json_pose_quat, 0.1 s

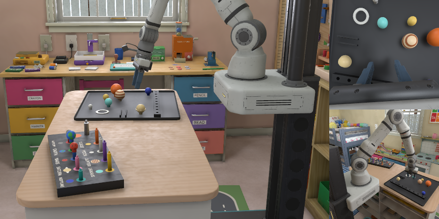R 486 -228 99, 26 6 -96, 19 -98 -1, 49. Base. Camera 527 1598 553, -9 -95 -30, -100 9 1
{"arm": {"position": [0.486, -0.228, 0.099], "rotation": [0.017, -0.987, -0.092, -0.134], "gripper": 0.049}, "base": [0.000, 0.000, 0.000]}

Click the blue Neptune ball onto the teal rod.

{"arm": {"position": [0.466, -0.279, 0.095], "rotation": [0.012, -0.985, -0.097, -0.145]}}
